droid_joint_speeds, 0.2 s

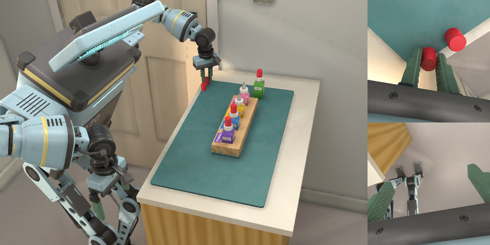R joints 8 126 25 128 117 -69 48, 385 -314 195, 0 0 -100, 0 -100 0, 110. L joints 98 115 -90 116 90 -69 -43, 250 592 36, 0 0 -100, -69 -73 0, 22. Torso joints 382. Base. Camera 982 -934 1074, -40 69 -60, 89 45 -6

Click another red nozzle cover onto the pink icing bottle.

[0.03, 0.00, 0.01, -0.01, 0.02, -0.02, -0.01, 0.00, 0.08, 0.09, 0.44, 0.10, 0.19, -0.45, 0.02, 0.83, -0.009, 0.000, 0.000, 0.00]
